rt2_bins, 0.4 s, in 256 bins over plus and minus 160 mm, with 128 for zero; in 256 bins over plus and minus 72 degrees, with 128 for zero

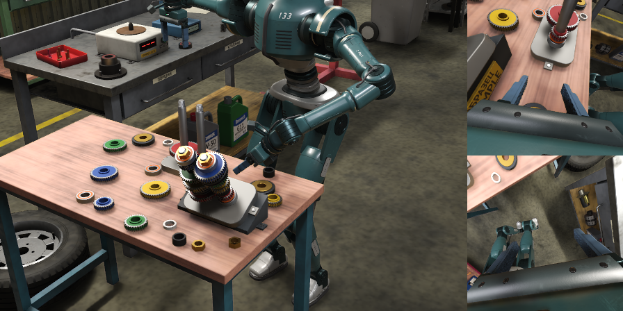R 279 -348 301, -1 0 -100, 0 -100 0, 110. L 484 229 73, 22 -69 -69, -95 -30 0, 67. Base. Camera 1636 1449 985, -60 -66 -46, -73 68 -2

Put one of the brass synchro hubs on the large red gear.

0 128 128 128 128 128 128 0 119 179 125 128 128 131 33 128 128 128
